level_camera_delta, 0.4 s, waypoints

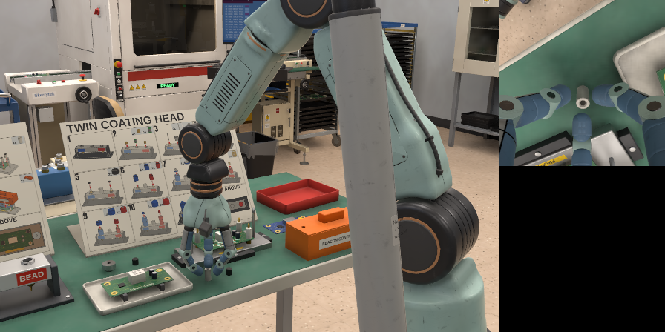R -81 504 997, 0 100 0, -89 0 46, 23, tips 0 -20 147, 17 10 147, -17 10 147. Base. Camera 1394, 0 29 96, 100 0 0

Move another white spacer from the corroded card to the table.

R488427548500500500501t500500500i500500500m500500500 B500500500
